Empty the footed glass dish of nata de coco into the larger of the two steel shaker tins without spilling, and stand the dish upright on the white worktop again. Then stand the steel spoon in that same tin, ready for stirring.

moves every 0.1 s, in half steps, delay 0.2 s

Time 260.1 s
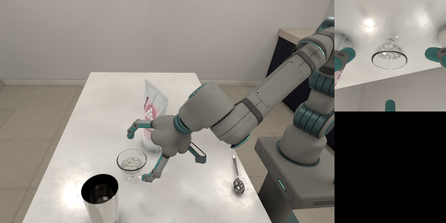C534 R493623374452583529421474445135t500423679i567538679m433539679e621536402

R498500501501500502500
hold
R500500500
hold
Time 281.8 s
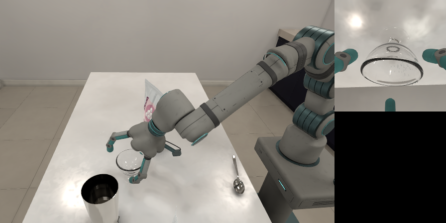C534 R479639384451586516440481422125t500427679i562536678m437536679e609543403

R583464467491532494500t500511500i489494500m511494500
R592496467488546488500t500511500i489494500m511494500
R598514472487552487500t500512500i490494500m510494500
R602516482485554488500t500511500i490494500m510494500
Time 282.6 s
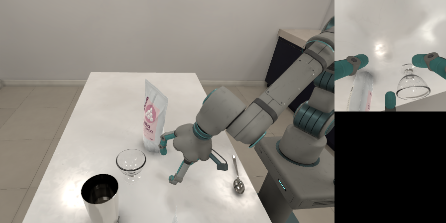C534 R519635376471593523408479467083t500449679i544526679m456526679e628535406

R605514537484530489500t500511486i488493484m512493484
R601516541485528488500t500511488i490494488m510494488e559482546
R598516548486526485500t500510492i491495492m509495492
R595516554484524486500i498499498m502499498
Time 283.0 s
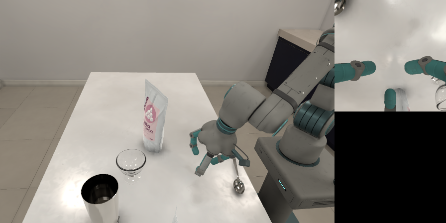C534 R542638382482597517402483492051t500464666i530518666m470517665e642531415

R590514562485520488500i497498499m503498499
R587516569487518487500t500501501i499499500m501500500
R580514573488514488500t500493505i495497498m505497498
R572514571488512488500t500495502i499499500m501499500
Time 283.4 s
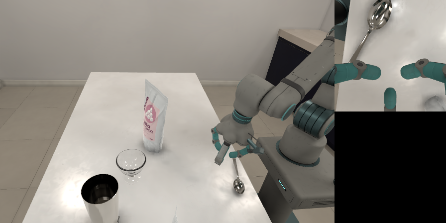C534 R562641395492599508401491509038t500472661i525515661m475514661e657529426

R557510559491508489500t500502498
R541508543495506491500
R519504523t500505498
hold
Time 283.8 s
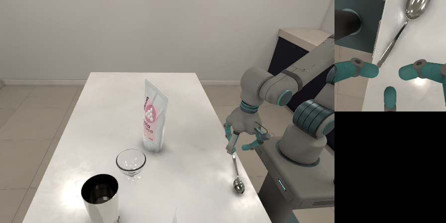C534 R577644408499600500401499517036t500470662i523513661m477513661e672532432

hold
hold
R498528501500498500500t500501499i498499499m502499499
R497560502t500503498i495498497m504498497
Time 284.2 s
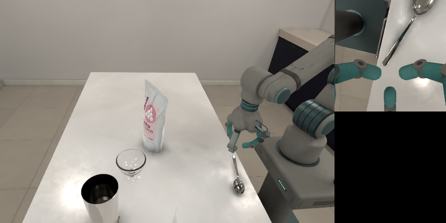C534 R578645410500600500402500518034t500473661i523513661m477513661e674532432

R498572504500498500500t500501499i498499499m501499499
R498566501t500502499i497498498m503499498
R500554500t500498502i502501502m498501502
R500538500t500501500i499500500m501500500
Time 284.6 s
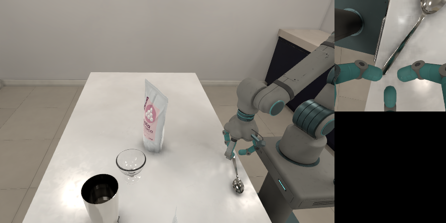C534 R578657410501600500401501516029t500475659i520512659m479512659e668531430

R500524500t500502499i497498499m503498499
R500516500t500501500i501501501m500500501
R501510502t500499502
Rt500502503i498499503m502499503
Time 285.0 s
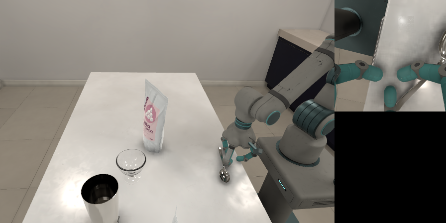C534 R577664410500600500401500516026t500476659i519511659m480511659e663531427

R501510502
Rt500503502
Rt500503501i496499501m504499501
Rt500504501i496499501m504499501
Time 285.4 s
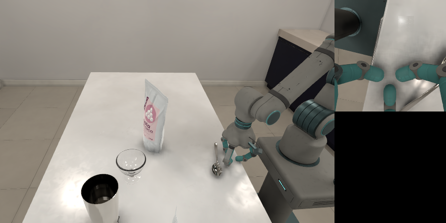C534 R577664410500600500401500516022t500478660i518509660m482510660e663531428

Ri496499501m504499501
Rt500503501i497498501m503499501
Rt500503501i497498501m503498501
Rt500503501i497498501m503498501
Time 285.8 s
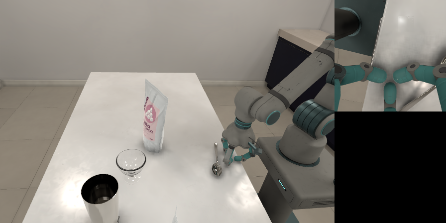C534 R577664410499600500401499516013t500483659i514508660m486508660e663531427

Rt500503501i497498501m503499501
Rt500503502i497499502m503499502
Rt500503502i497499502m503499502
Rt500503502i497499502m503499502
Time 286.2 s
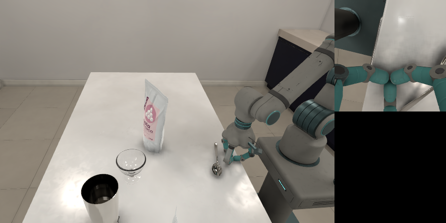C534 R577664410499600500401499516005t500487659i510505659m490506659e663531427

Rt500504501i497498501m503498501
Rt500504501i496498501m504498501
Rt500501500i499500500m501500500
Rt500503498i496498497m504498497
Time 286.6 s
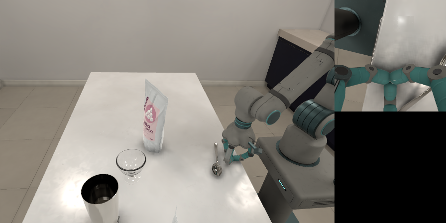C534 R577663410499600500401499516001t500490661i508505661m491505661e663531428

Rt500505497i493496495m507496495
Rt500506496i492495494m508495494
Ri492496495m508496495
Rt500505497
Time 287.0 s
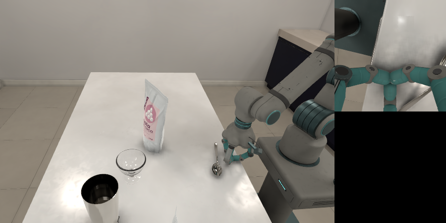C534 R577663410499600500401499516000t500491660i508504660m491505660e663531428

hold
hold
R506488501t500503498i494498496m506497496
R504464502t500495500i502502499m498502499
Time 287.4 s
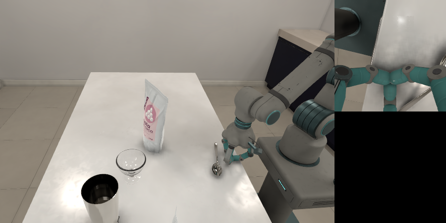C534 R577663410499600500401499516000t500491660i508504660m491505660e663531428

R496446505500492500500t500486502i512508500m489507500
R495448510500482500500t500486500i515509501m486509501
R491466512500476500500t500487500
R489482516502472499500m493504501
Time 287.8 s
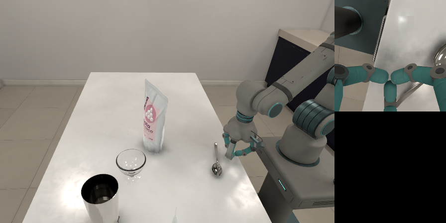C534 R577656411500600500401500512013t500482661i513508660m486508660e667531429

R489490516502472499500t500497500
R489490516500472500500
R489490516500470500500
R489490516500470500500
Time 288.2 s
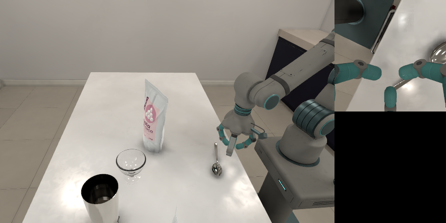C534 R575652414500600500400500492034t500473661i523513661m477514661e669531429

R489490516500472500500
R490490518502472499500
R490490518502472499500
R489490516500472500500
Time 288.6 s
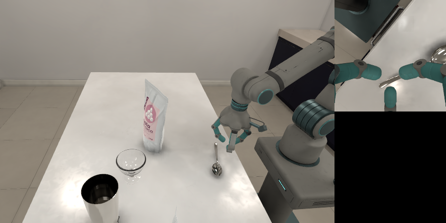C534 R572649418500600499405500470034t500473661i523513661m477514661e668531427

R489492516501472502500
R489492516501470502500
R489490516500470500500
R489490516500472500500
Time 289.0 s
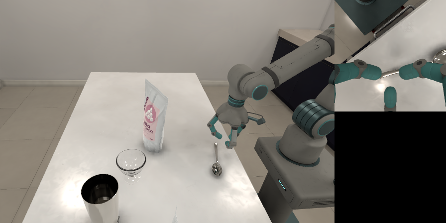C534 R570648422500600500414500449034t500473661i523513661m477514661e667531426

R489490516502472499500
R491490515502474499500
R492492514500478500500
R495494510500484500500
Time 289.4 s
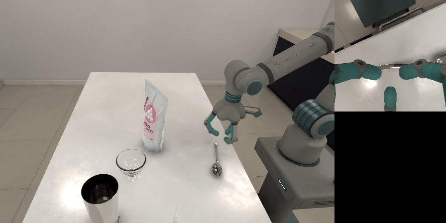C534 R568645425500600500427500432034t500473661i523513661m477514661e665530425

R496498505501492502500
R498500501
R500500500500500500500
hold
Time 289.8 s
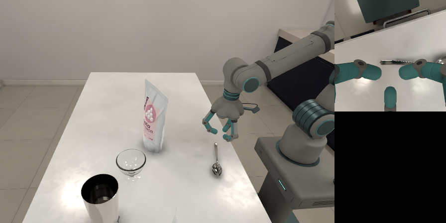C534 R566644427500600500434500425034t500473661i523513661m477514661e664530425

hold
R498530501500498500500
R497560502500496500500
R498572501
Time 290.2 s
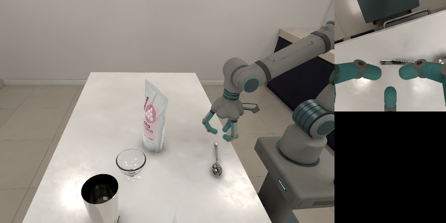C534 R566645427499600500434499425034t500473661i523513661m477514661e664530425

R498566501501498502500
R498554501
R500536500
R500524500
